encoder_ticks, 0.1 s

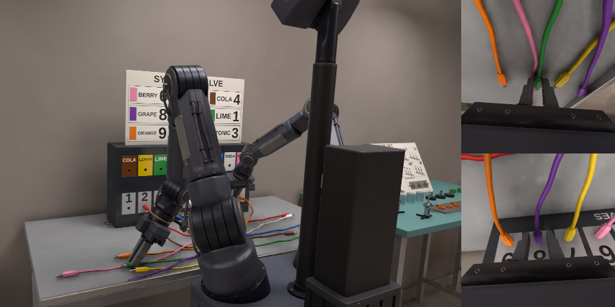R joints -3 38 6 94 -58 28 49, 619 -174 79, 54 0 -84, 0 100 1, 29. L joints -30 29 -31 134 -65 43 150, 318 310 20, 1 53 -85, -100 1 -1, 15. Torso joints 502. Base. Camera -673 621 475, 85 -51 -14, -51 -86 5
2019,2478,2115,3115,1384,2368,2600,29,1707,2374,1700,3577,1314,2537,3750,15,502,0,0,2048

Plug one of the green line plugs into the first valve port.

2019,2475,2117,3115,1387,2371,2597,29,1716,2377,1702,3575,1321,2538,3734,0,501,0,0,2048
